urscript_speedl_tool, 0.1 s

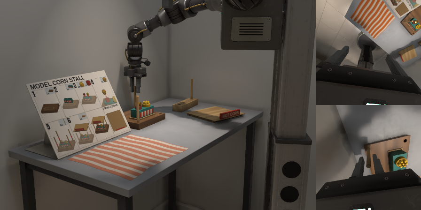R -117 388 1932, 0 100 0, 83 0 -56, 26. L 33 -26 1328, 0 100 0, 15 0 99, 110. Base. Camera 519, 0 23 97, 100 0 0

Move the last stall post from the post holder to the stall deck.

speedl(in_tool([0.046, 0.019, -0.132, 0.01, 0.00, 0.18]), a=5) # right
rq_move(195) # right
speedl(in_tool([0.000, 0.000, 0.000, 0.00, 0.00, 0.00]), a=5) # left
rq_move(0) # left
set_base([0.000, 0.000, 0.00])
